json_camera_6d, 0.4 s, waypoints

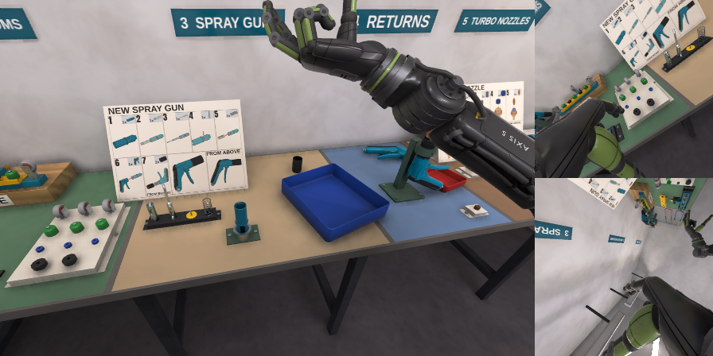R 60 -257 329, -32 -94 -14, -93 28 24, 96, tips 15 -12 123, 23 106 124, 6 106 125, -10 40 66, -21 39 59. L -500 153 351, 0 81 58, 20 57 -80, 96, tips 15 12 123, 23 -106 124, 6 -106 125, -10 -40 66, -22 -39 60. Base. Head -11 35. Camera 1284, 0 -81 -58
{"right": {"position": [0.060, -0.257, 0.329], "rotation": [0.185, -0.207, 0.961, -0.930, 0.278, 0.239], "gripper": 0.096, "thumb": [0.015, -0.012, 0.123], "index": [0.023, 0.106, 0.124], "middle": [0.006, 0.106, 0.125], "ring": [-0.010, 0.040, 0.066], "little": [-0.021, 0.039, 0.059]}, "left": {"position": [-0.500, 0.153, 0.351], "rotation": [0.980, -0.114, 0.161, 0.197, 0.569, -0.798], "gripper": 0.096, "thumb": [0.015, 0.012, 0.123], "index": [0.023, -0.106, 0.124], "middle": [0.006, -0.106, 0.125], "ring": [-0.010, -0.040, 0.066], "little": [-0.022, -0.039, 0.060]}, "base": [0.000, 0.000, 0.000], "head": [-0.199, 0.620]}

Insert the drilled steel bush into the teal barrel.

{"right": {"position": [0.081, -0.266, 0.389], "rotation": [-0.358, 0.585, 0.728, -0.931, -0.158, -0.330], "gripper": 0.096, "thumb": [0.015, -0.012, 0.123], "index": [0.023, 0.106, 0.124], "middle": [0.005, 0.106, 0.125], "ring": [-0.010, 0.040, 0.067], "little": [-0.021, 0.039, 0.060]}, "left": {"position": [-0.500, 0.153, 0.352], "rotation": [0.980, -0.113, 0.161, 0.197, 0.569, -0.798], "gripper": 0.096, "thumb": [0.015, 0.012, 0.123], "index": [0.023, -0.106, 0.124], "middle": [0.005, -0.106, 0.125], "ring": [-0.010, -0.040, 0.067], "little": [-0.021, -0.039, 0.060]}, "base": [0.000, 0.000, 0.000], "head": [-0.198, 0.620]}
